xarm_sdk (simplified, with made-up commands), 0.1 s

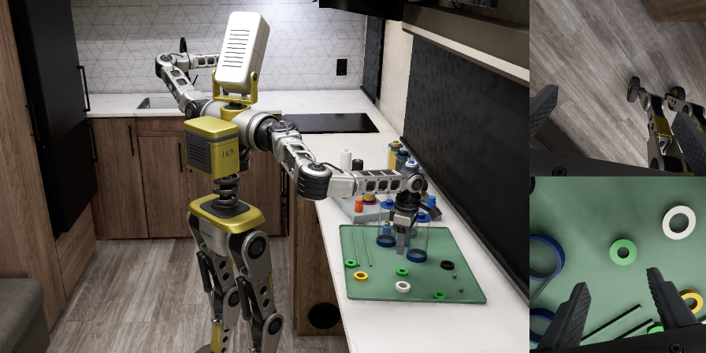R 164 -606 95, 0 1 -100, -94 -33 0, 55. L 359 395 295, 0 0 -100, 0 -100 0, 110. Base. Camera -1020 -1314 862, 62 69 -38, 74 -67 -1
right.set_servo_cartesian([163.7, -606.2, 94.8, -179.7, 0.4, -70.8])
right.set_gripper_position(427)
left.set_servo_cartesian([358.5, 395.3, 295.3, -180.0, 0.0, 0.0])
left.set_gripper_position(850)
base.move(0.0, 0.0, 0.0)

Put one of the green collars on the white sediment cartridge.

right.set_servo_cartesian([158.4, -612.3, 61.8, -180.0, 0.0, -71.4])
left.set_servo_cartesian([358.8, 395.4, 295.4, -180.0, 0.0, 0.0])
